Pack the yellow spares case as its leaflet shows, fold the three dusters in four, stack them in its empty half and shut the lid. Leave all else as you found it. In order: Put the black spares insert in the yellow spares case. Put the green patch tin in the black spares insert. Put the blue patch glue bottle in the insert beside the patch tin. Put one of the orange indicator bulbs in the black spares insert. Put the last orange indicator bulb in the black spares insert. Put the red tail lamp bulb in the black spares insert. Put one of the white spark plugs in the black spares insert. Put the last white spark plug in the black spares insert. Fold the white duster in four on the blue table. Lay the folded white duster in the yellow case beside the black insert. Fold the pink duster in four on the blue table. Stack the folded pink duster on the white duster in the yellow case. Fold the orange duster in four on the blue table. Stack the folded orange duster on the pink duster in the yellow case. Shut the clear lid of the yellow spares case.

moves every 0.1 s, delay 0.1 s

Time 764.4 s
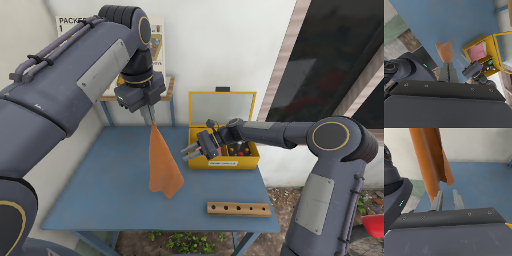C542 R486623352411540478476500597025e573558308 L468569338500600510559492580002e449529259 E500541

R496499501
hold
hold
hold
hold
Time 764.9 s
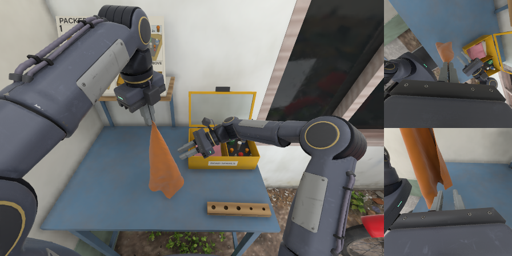C542 R485623353411540478476501597025e572559309 L468569338500600510559492580002e449529259 E500541

hold
hold
hold
hold
hold
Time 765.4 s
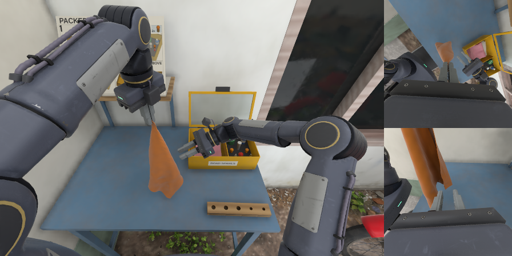C542 R485623353411540478476501597025e572559309 L468569338500600510559492580002e449529259 E500541

hold
hold
hold
hold
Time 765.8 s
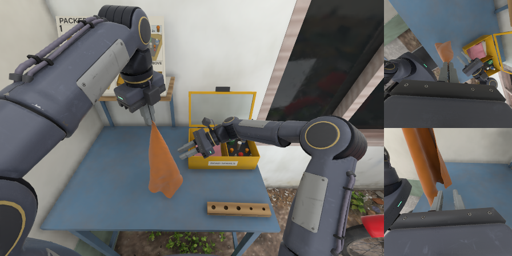C542 R485623353411540478476501597025e572559309 L468569338500600510559492580002e449529259 E500541

hold
hold
hold
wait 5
R497501498500500501500
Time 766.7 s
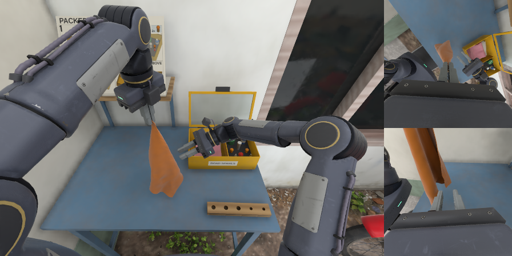C542 R485623353411540478476501597025e572559309 L468569338500600510559492580002e449529259 E500541

R494502497500500502500
R490504496500500503500
R488505496499500504503
R487506495499500504500
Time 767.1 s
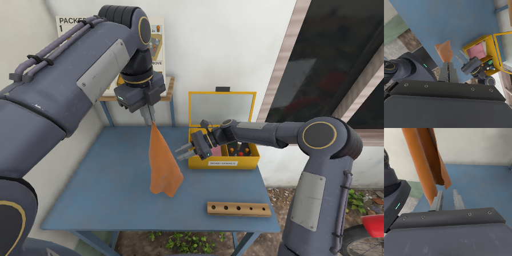C542 R481625352410536478476500597025e572561311 L468569338500600510559492580002e449529259 E500541

R488506495499500504504
R488506495499500505500
R487505496499500504500
R488504495499500502500
